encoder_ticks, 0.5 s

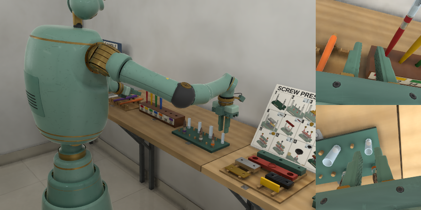R joints 59 57 -52 76 105 -109 -133, 516 -454 81, 0 0 -100, 1 -100 0, 21. L joints 73 39 -115 127 19 -113 -34, 472 148 106, 93 0 -37, 1 -100 0, 23. Torso joints 324. Base. Camera -523 -1304 647, 58 74 -33, 79 -62 1
2722,2692,1462,2913,3237,808,535,21,2884,2488,742,3496,2269,765,1667,23,324,0,0,2048

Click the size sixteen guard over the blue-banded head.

2704,2679,1463,2893,3211,838,512,21,2884,2488,742,3496,2269,765,1667,23,324,0,0,2048
